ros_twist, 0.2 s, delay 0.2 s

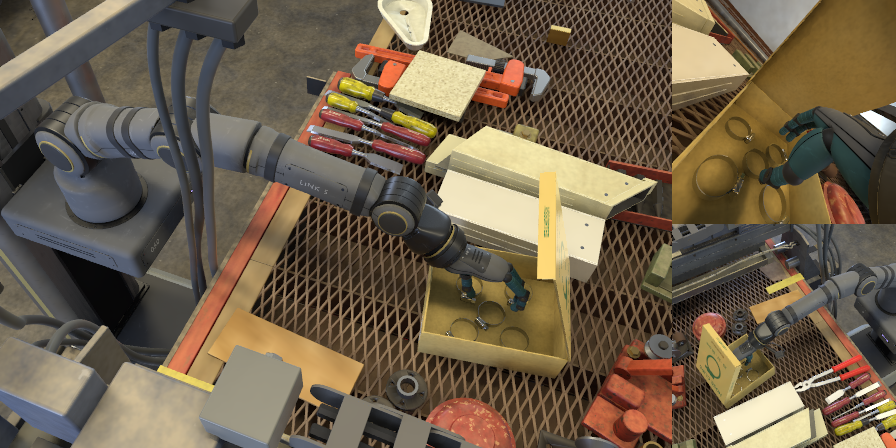R 771 -15 59, 30 -2 -95, 95 -6 30, 54, tips 12 6 104, 18 73 106, 4 72 105. Camera 713 -517 846, -21 56 -80, 94 35 0

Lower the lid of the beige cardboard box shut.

twist: {linear: {x: -0.159, y: -0.025, z: 0.144}, angular: {x: -0.02, y: -0.55, z: 0.08}}
gripper: {position: 0.054}
thumb: {thumb_x: 0.000, thumb_y: 0.000, thumb_z: 0.000}
index: {index_x: 0.000, index_y: 0.000, index_z: 0.000}
middle: {middle_x: 0.000, middle_y: 0.000, middle_z: 0.000}
